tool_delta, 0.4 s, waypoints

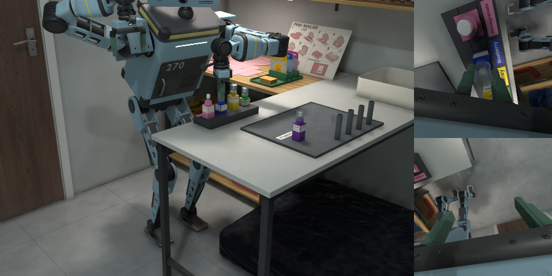R -301 398 1773, 0 100 0, -80 0 -59, 110. L 62 617 1904, 1 100 1, -21 -1 98, 29. Base. Camera 736, 0 40 92, 100 0 0

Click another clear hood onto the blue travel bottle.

R500500500500500500500 L500500517500500500491 B500500500
